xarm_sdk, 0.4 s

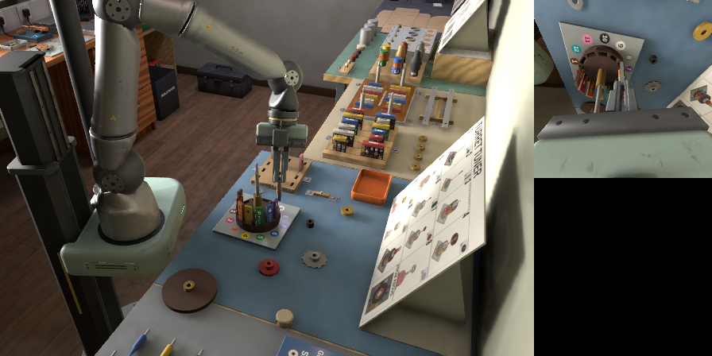R 415 -2 115, -3 -37 -93, 100 -9 0, 5. Base. Camera 433 -862 703, -5 82 -57, 100 5 -1
arm.set_servo_cartesian([415.4, -1.9, 114.8, 179.9, 21.9, 84.7])
arm.set_gripper_position(35)
base.move(0.0, 0.0, 0.0)

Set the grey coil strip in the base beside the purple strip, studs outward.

arm.set_servo_cartesian([410.0, -18.0, 102.1, 179.8, 21.9, 98.3])
arm.set_gripper_position(0)
base.move(0.1, 0.1, 0.0)
